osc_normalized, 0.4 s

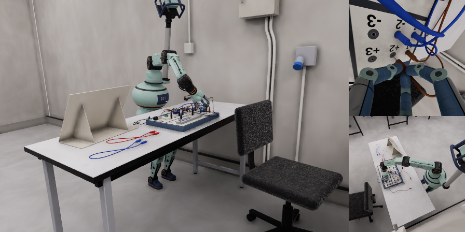R 610 -189 841, 19 68 -71, 21 68 70, 7, tips 0 -17 147, 8 2 143, -8 2 143. Base. Camera 1503 -1619 1174, -62 75 -23, 78 63 -3

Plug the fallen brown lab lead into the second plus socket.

[-0.003, -0.002, -0.033, 0.071, -0.031, 0.000, 1.00, 0.000, 0.000, 0.000, 0.000, 0.000, 0.000, 0.000, 0.000, 0.000, 0.000, 0.000, 0.000]
